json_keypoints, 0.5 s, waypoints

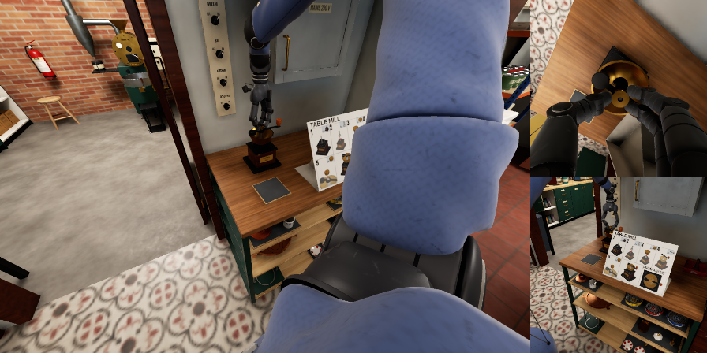R 677 -622 219, 1 0 -100, 20 -98 0, 22, tips 0 -22 176, 15 22 177, -15 22 177. Base. Head -46 40. Camera 114 -68 576, 53 -55 -65, -72 -70 0
{"arm": {"points": [676.3, -622.3, 338.7, 673.0, -601.3, 218.8, 681.5, -642.1, 218.7], "thumb": [0.0, -22.4, 175.7], "index": [15.2, 22.1, 177.3], "middle": [-15.2, 21.6, 177.2]}, "base": [0.0, 0.0, 0.000], "head": [-0.802, 0.697]}

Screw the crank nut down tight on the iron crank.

{"arm": {"points": [676.4, -622.0, 338.7, 679.4, -608.5, 218.8, 675.0, -634.9, 218.7], "thumb": [0.0, -13.9, 173.5], "index": [15.2, 14.8, 176.3], "middle": [-15.2, 16.3, 176.1]}, "base": [-0.1, -0.1, 0.000]}
